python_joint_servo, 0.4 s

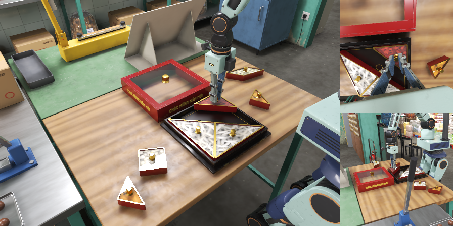R joints -16 38 5 117 -7 26 11, 431 150 70, 0 0 -100, 27 -96 0, 15. Torso joints 411. Camera -163 701 656, 66 -39 -64, -52 -85 -2
arm.servo_j([-0.282, 0.656, 0.092, 2.036, -0.129, 0.460, 0.195])
arm.gripper.move(0.015)
torso.move(0.411)

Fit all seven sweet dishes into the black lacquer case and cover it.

arm.servo_j([-0.285, 0.669, 0.089, 2.034, -0.130, 0.447, 0.197])
arm.gripper.move(0.000)
